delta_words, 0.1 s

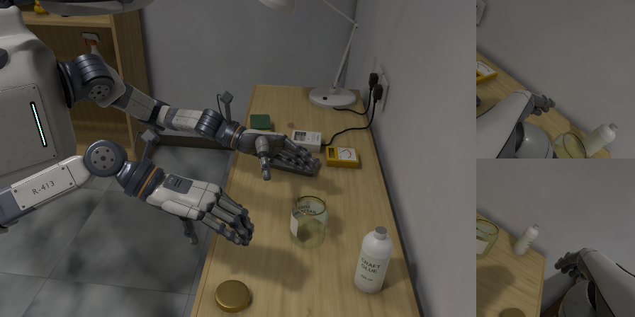R -32 483 508, 39 92 -8, 89 -40 -21, 89, tips 15 -5 124, 21 98 125, 4 99 125, -12 100 122, -28 99 105. L 112 506 736, 44 30 -85, -89 0 -46, 96, tips 15 12 123, 21 -106 124, 4 -106 125, -13 -107 122, -28 -104 102. Camera 642, 0 55 84, 100 0 0

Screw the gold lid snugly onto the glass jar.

R down 19t500500500i500501500m500501500r500500500l500501500 L down 19i500500500m500500500l500500500
